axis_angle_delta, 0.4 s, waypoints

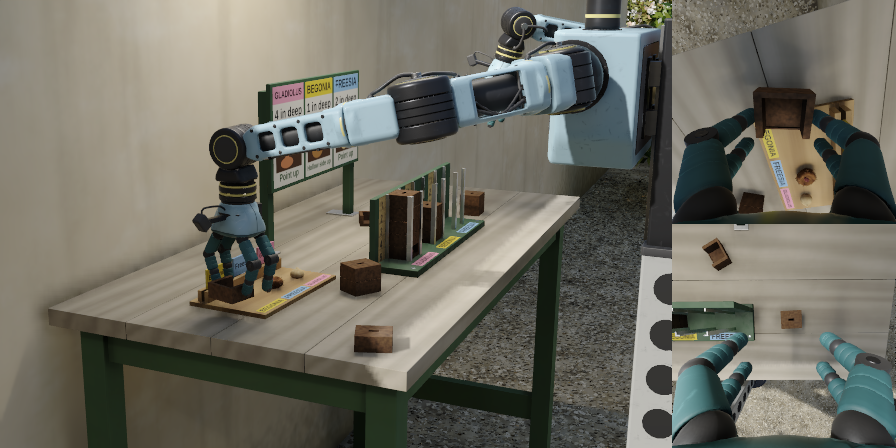R 351 -368 240, 26 0 -96, 0 -100 0, 74, tips 19 -45 131, 19 45 131, -19 45 131, -19 -45 131. L 522 489 58, 1 0 -100, 97 -26 1, 51, tips 18 33 131, 19 -34 131, -19 -43 131, -19 43 131. Base. Camera -214 1718 498, 41 -88 -24, -91 -42 0

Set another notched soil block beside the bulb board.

right position: 0.0 0.0 0.0; gripper: 7.4; thumb: 0.0 0.0 0.0; index: 0.0 0.0 0.0; middle: 0.0 0.0 0.0; ring: 0.0 0.0 0.0
left position: 0.1 2.6 -1.5; rotation: 0.05 -0.01 1.00 12.6; gripper: 3.7; thumb: 0.0 -0.8 -0.1; index: 0.0 1.2 -0.2; middle: 0.0 0.0 0.0; ring: 0.0 0.1 0.0
base: 0.0 0.0 0.0
